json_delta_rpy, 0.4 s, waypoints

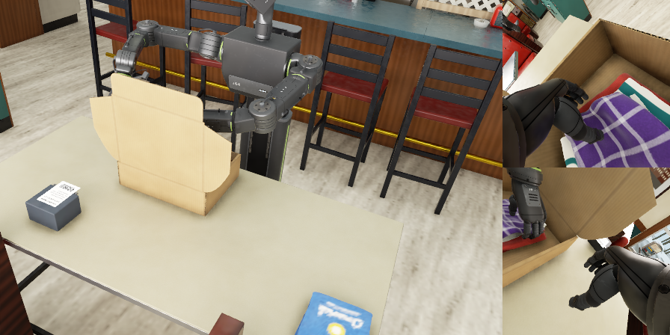R 439 -387 188, 0 1 -100, 97 25 0, 59, tips 13 4 105, 17 75 105, 3 75 106, -10 75 103, -23 76 91. L 471 -169 73, 1 22 -98, 3 97 22, 60, tips 13 -3 104, 18 -76 105, 3 -76 105, -11 -76 102, -22 -75 92. Base. Camera 1622 604 1031, -77 -29 -58, -41 91 9

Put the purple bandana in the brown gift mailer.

{"right": {"position": {"x": 0.0, "y": 0.0, "z": -0.1}, "rotation": {"roll": -0.1, "pitch": 0.0, "yaw": 0.0}, "grip": 0.72, "thumb": {"thumb_x": 0.2, "thumb_y": -0.3, "thumb_z": -0.1}, "index": {"index_x": 0.0, "index_y": 0.3, "index_z": -0.3}, "middle": {"middle_x": 0.1, "middle_y": 0.3, "middle_z": 0.0}, "ring": {"ring_x": 0.0, "ring_y": 0.1, "ring_z": 0.0}, "little": {"little_x": 0.1, "little_y": 0.1, "little_z": 0.1}}, "left": {"position": {"x": -6.8, "y": 21.5, "z": 75.4}, "rotation": {"roll": -8.2, "pitch": -0.2, "yaw": 9.3}, "thumb": {"thumb_x": -0.2, "thumb_y": 0.5, "thumb_z": 0.0}, "index": {"index_x": -0.2, "index_y": -0.8, "index_z": -0.6}, "middle": {"middle_x": -0.1, "middle_y": -0.2, "middle_z": -0.1}, "ring": {"ring_x": -0.1, "ring_y": 0.0, "ring_z": -0.1}, "little": {"little_x": -0.7, "little_y": -3.1, "little_z": -1.4}}, "base": {"forward": 0.1, "left": 0.1, "turn_left": 0.0}}
